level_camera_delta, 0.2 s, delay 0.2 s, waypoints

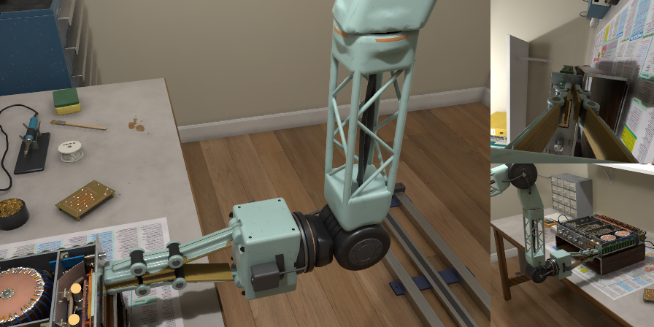R -172 486 423, -97 0 -24, 0 100 0, 6. Camera 615, -1 58 82, 100 1 0

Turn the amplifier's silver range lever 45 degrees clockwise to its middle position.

R500499499490500498494
